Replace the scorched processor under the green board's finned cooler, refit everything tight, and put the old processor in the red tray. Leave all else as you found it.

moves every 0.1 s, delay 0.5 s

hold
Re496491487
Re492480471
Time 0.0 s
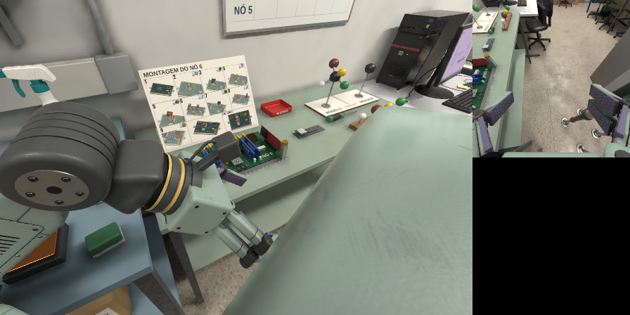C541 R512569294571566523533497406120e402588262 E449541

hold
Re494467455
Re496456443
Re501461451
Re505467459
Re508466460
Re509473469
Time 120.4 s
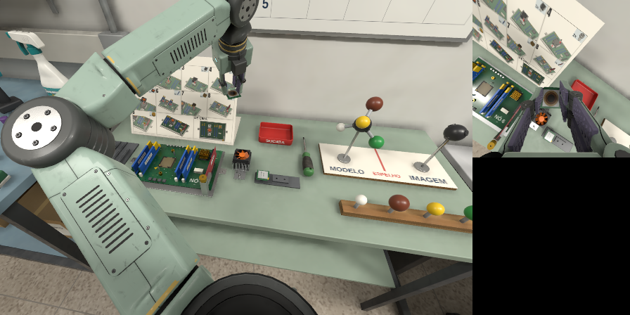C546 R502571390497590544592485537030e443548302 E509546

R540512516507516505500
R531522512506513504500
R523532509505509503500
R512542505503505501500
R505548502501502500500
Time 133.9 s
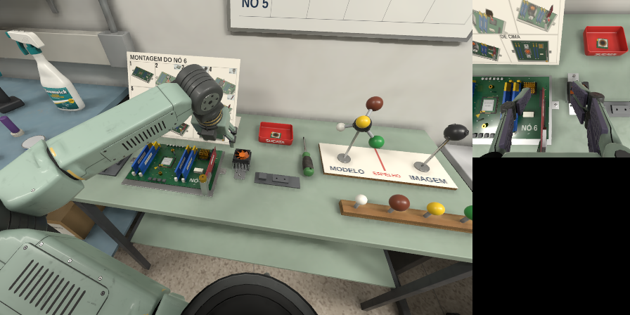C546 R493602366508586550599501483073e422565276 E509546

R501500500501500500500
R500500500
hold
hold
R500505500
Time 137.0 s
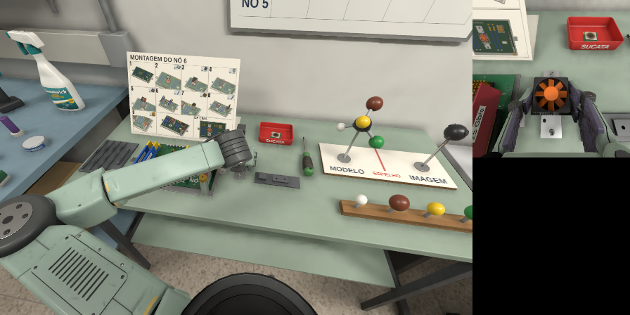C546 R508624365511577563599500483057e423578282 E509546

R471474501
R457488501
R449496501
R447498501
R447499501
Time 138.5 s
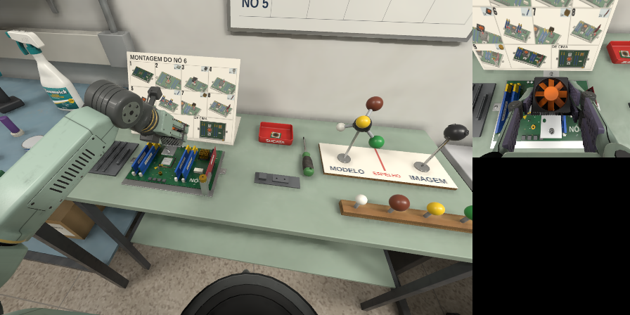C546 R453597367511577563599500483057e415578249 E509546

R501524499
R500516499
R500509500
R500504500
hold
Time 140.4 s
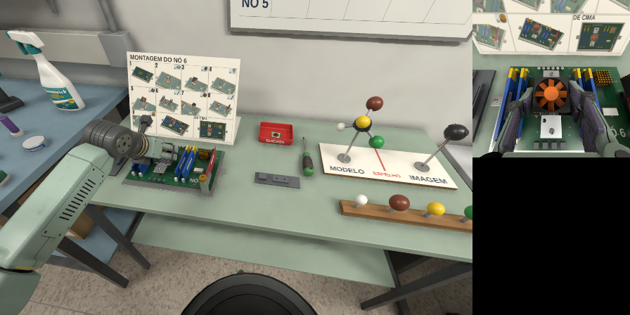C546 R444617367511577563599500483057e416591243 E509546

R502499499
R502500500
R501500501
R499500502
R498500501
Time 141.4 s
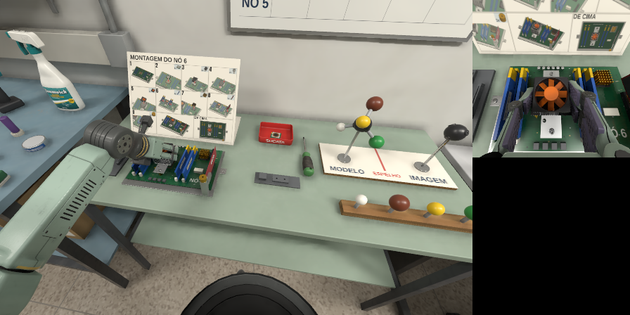C546 R444618367511577563599500483057e416591243 E509546

R500501501
hold
hold
hold
hold
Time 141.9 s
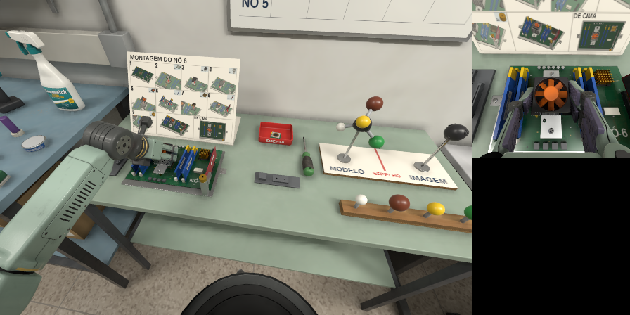C546 R444618367511577563599500483057e416592243 E509546

R500500499
R500501499
R500503500
R500503500500500500515
hold
hold
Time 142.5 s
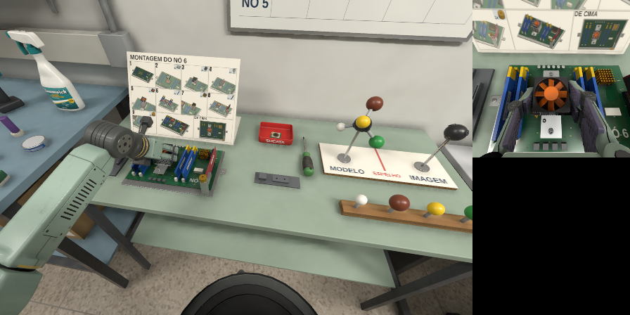C546 R444619367511578562599500483057e416591244 E509546

hold
hold
hold
R500488500
R501475500
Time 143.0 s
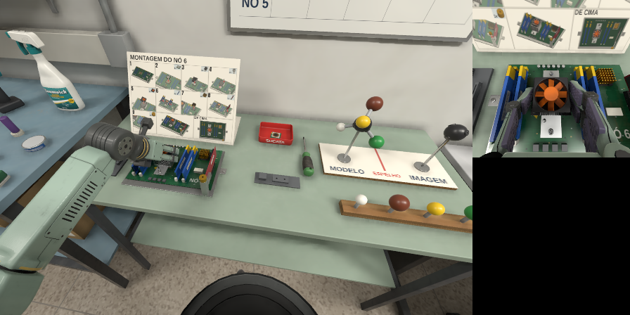C546 R444620367511577563599500483065e416592243 E509546

R504463500
R509459501500500500475
R524468501499500501500
R540483502
R551493502498500500500
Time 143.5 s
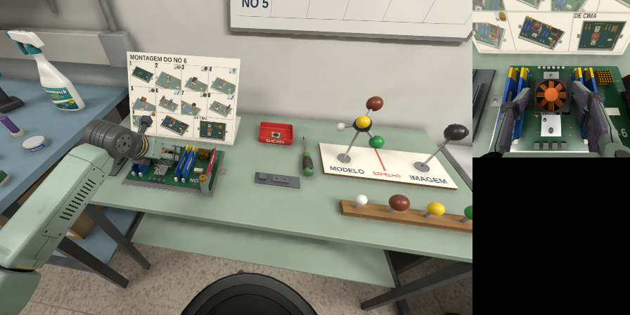C546 R444616367511577562599500483072e416591243 E509546

R555498502498500500500
R555499502498500500500
R557500502498500500500
R556500502498500500500
R555499502498500500500
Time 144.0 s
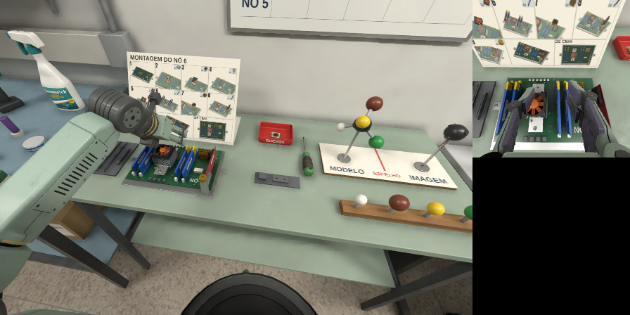C546 R457601367510578561599501483055e415580249 E509546

R557499501498501500500
R555499501498501500500
R557499502498500500500
R556499502498500500500
R557499502498500500500
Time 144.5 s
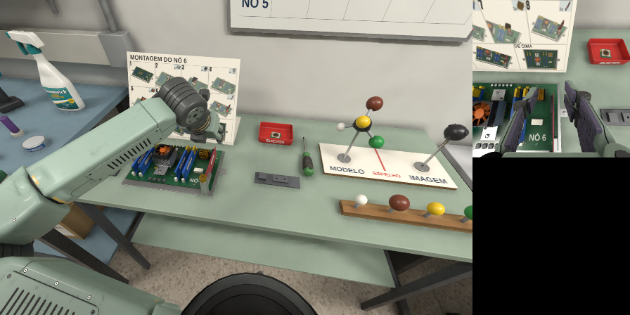C546 R487601368509581558599500484047e418570267 E509546

R555499502498500500500
R556499502
R556499501498501500500
R556499501
R554498502498500500500
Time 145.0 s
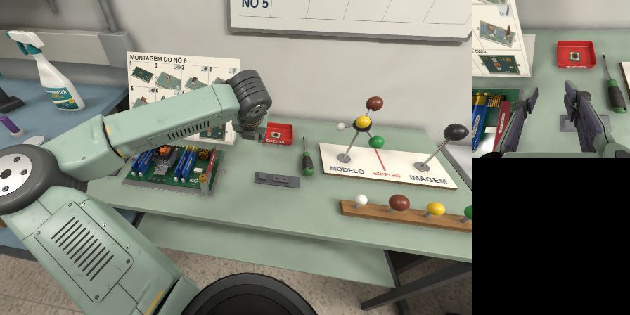C546 R518600369509583555599500483047e431561292 E509546

R548499502
R539499501499500500500
R528499500
R518499500
R508500500
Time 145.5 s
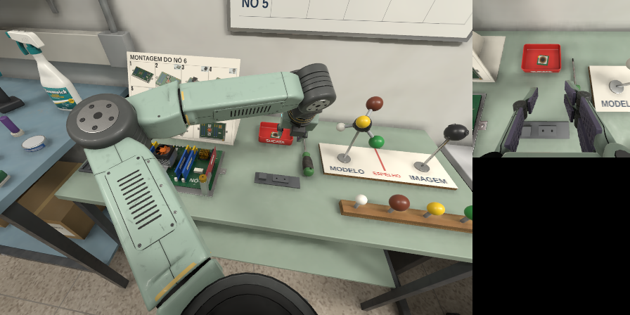C546 R548600370509585552599500483047e453554313 E509546

hold
hold
hold
hold
R500509495
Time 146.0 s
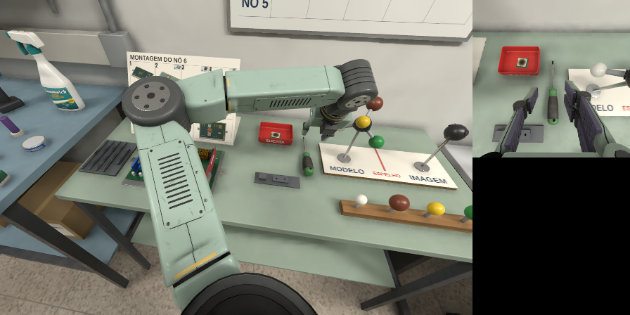C546 R564599370508586551599500484047e470551323 E509546

R499520488
R498533482
R498541478
R498541484
R499538492
R500529498
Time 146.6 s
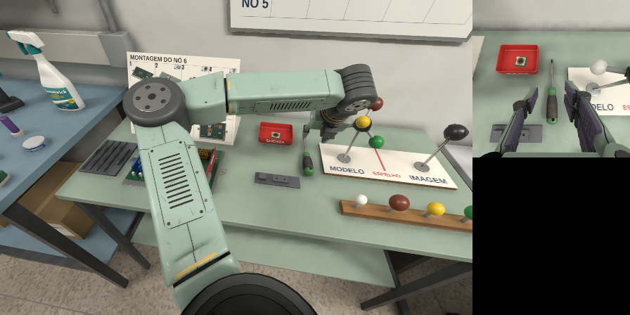C546 R565602368508586551599500483047e470552323 E509546

R500520499
R500510500
hold
hold
R500499500499500500460
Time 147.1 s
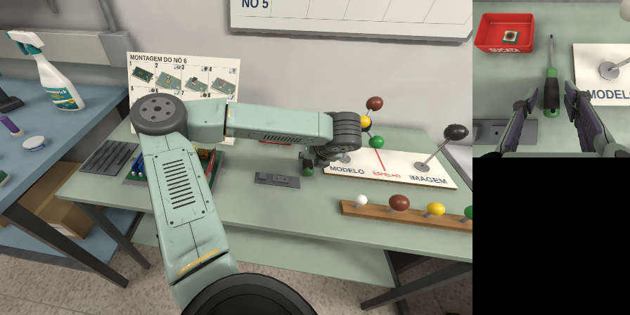C546 R564622361508586551599500483047e469559325 E509546

R500500500499500500460
R500500500500500500460
R500500500500500500460
R500500500500500500465
hold
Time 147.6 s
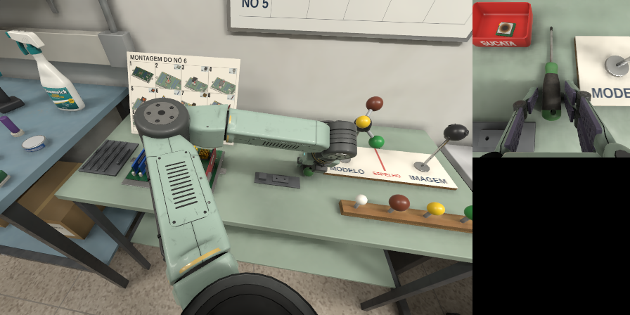C546 R564626361508586551599500483048e469562325 E509546

hold
hold
hold
hold
R500488500
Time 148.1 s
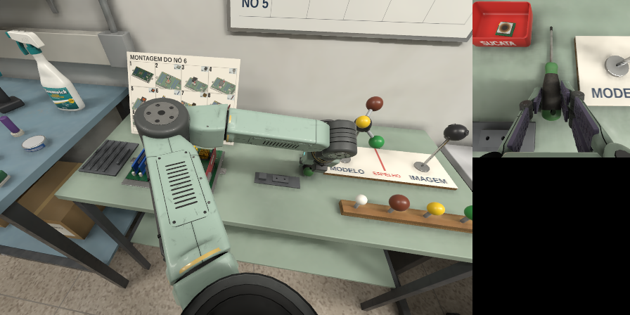C546 R564626361508586550599500483033e469562325 E509546

R500475500
R500460500500499500500
R498451501500498498500
R495452502499493492500
R491458504497487485500
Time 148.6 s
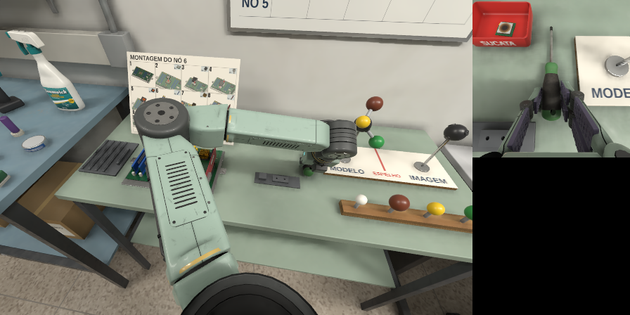C546 R564626361508586550599500483032e469562325 E509546

R486469506494480476500
R482476508491473468500
R478482509487470464500
R477483510483468462500
R477484510479468463500
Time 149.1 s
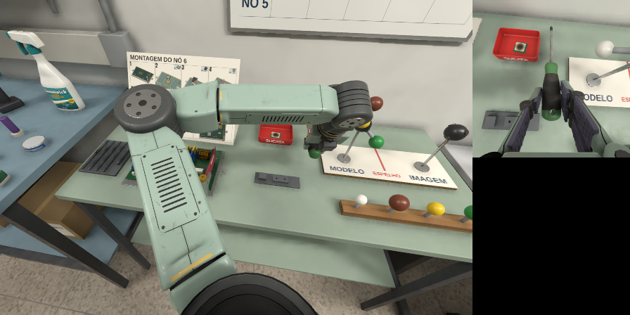C546 R562603361512586550599492491032e466554322 E509546

R476484510476469464500
R476485510473471465500
R476485510470472466500e487538485
R477485510468474468500
R478487510467476470507
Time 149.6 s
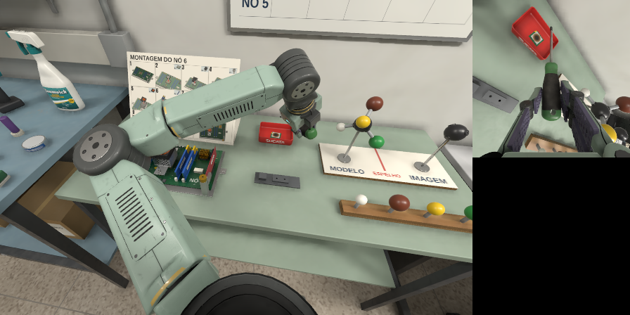C546 R552591366540581543566442547032e448568313 E509546

R481494508470481475500
R486503506476487482500
R492513504485492489500
R496521502493496495500
R499521500
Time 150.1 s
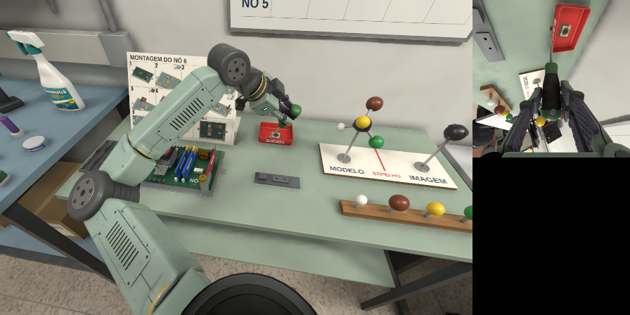C546 R539583371569566530493465594033e438588304 E509546

R500517500499500501500
R500509500499500504500
R500502500498500508500
R501501501496500514500
R502501501495500518500
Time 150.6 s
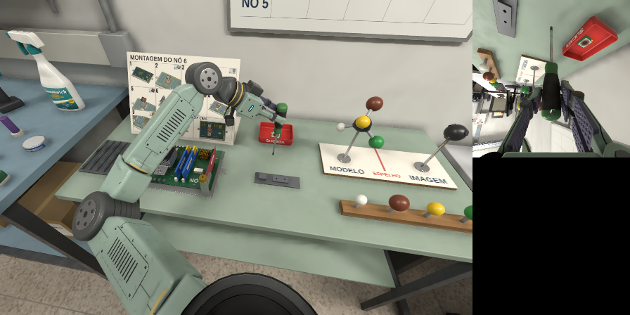C546 R533588374579557523471500596033e436599299 E509546

R502501501495500519500
R503502501495500519500
R502502501495500519500
R502502501495500520500e521465519
R502502502495500519500
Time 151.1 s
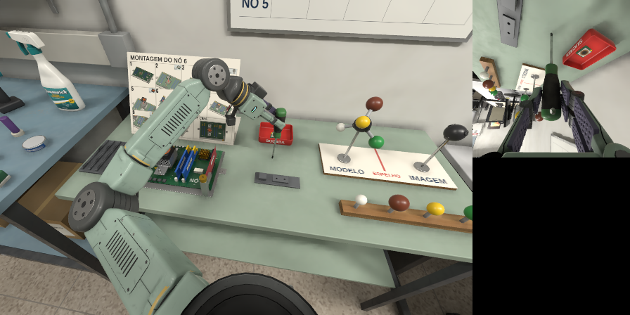C546 R534591374571568520472501596033e437594301 E509546

R503502502495500519500
R502502501495500519500
R502502500495500520500
R503503501495500520500e532462511
R503503501495500519500
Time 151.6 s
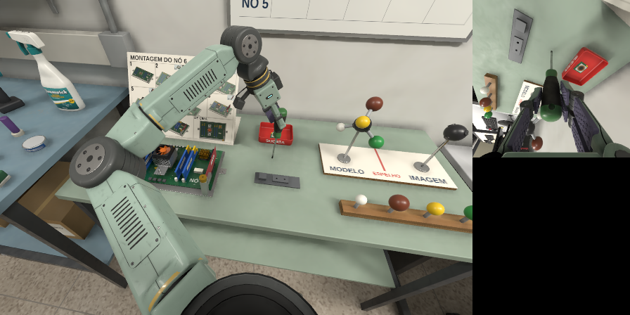C546 R535590374544589512472501596032e444573311 E509546

R501503501495500516500e528475507
R501503501497500511490
R500503501498500506500
hold
hold
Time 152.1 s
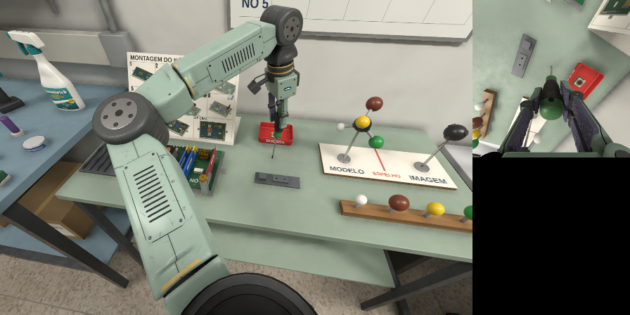C546 R536590375512599503472500596032e459556318 E509546

hold
hold
hold
hold
R499492500500499501500
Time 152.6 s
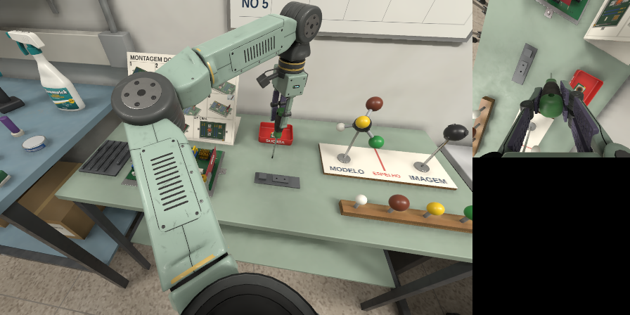C546 R537590375499600499471500596031e468549321 E509546

R499480500500498501500
R500462499500496500500
R498453499500495499500
R492453498501494499500
R483464497501494500500
R468478494500493500500
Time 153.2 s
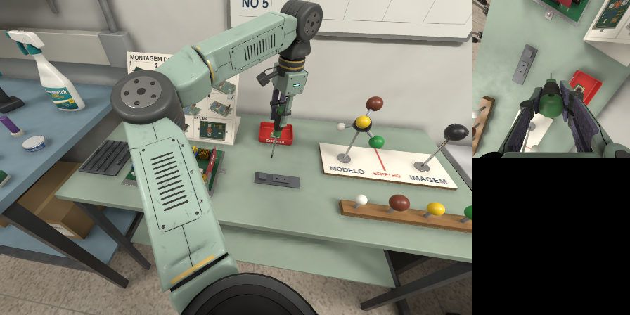C546 R537588375499600499470500595031e468548320 E509546

R456492492499492500500e470500483
R449499490500492500500e464504480
R448500490500493500500
R448499489499492500500
R449499490499492500500
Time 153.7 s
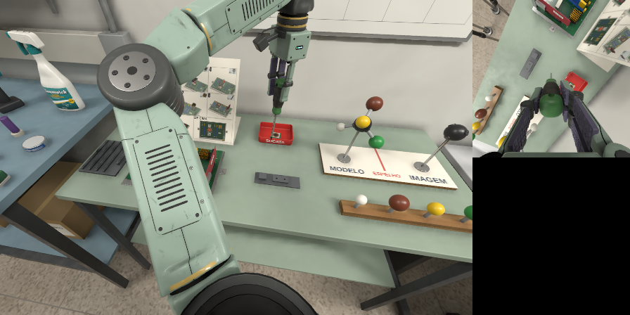C546 R531567374500600500461500592031e470537316 E509546

R449500490500493501500
R448500490500493501500
R448500490499492500500
R448500490499492500500e481495471
R448500490500492501500e484493470
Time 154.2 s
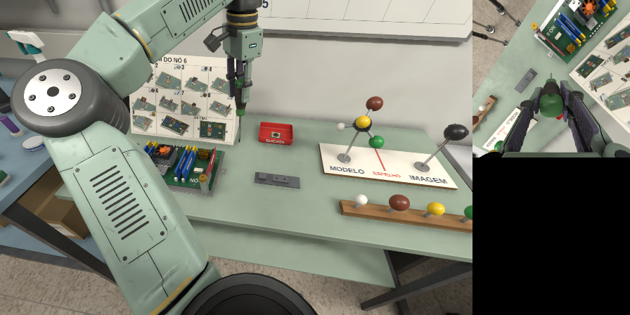C546 R504565368500600500447500585031e452538305 E509546

R449499490500492501500
R449499490500492500500
R449500490500493500500
R450501490500493501500e487510484
R454504491500492501500
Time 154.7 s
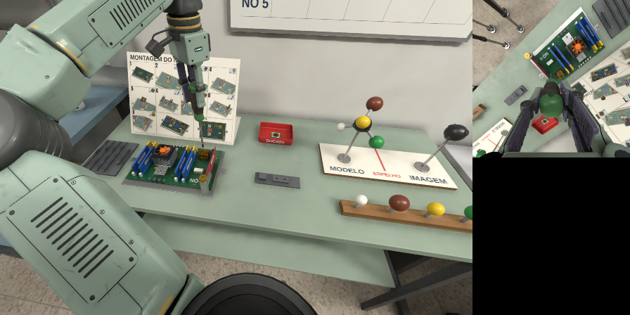C546 R475566363500600500436500577031e439538290 E509546

R465518494500491501500e490507485
R481530496500491500500e490509487
R493531498500493500500
R498524499500495500500
R500512500
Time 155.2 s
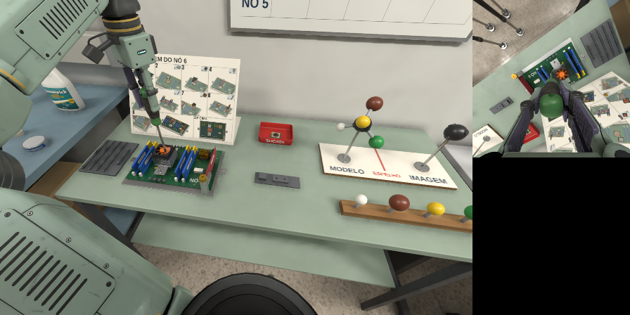C546 R448566358500600500425500567031e431540278 E509546

hold
hold
R501500500
hold
R500500500
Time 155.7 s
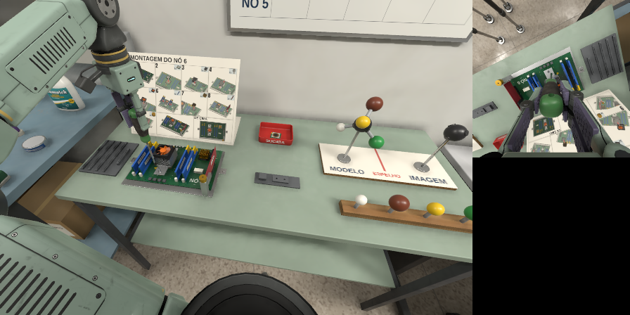C546 R440579356500600500417500556031e426545272 E509546

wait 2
R504502497
R507504494
R505505495
R501505498
R500508500
R500509500500501500500
